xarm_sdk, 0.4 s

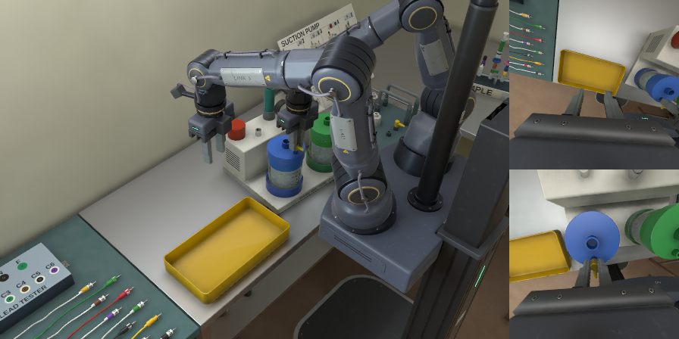R 323 104 205, 0 0 -100, -11 -99 0, 13. L 350 378 324, -1 0 -100, 17 -99 0, 39. Base. Camera -383 999 1121, 52 -54 -66, -72 -70 0
right.set_servo_cartesian([323.3, 104.2, 205.1, 179.9, 0.1, -6.1])
right.set_gripper_position(103)
left.set_servo_cartesian([350.0, 377.5, 323.6, 179.9, 0.4, 9.9])
left.set_gripper_position(298)
base.move(0.0, 0.0, 0.0)

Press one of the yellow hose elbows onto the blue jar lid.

right.set_servo_cartesian([323.8, 103.9, 206.9, 180.0, 0.0, -6.1])
right.set_gripper_position(0)
left.set_servo_cartesian([349.9, 377.5, 323.6, 180.0, 0.4, 9.9])
base.move(-0.1, 0.0, 0.0)
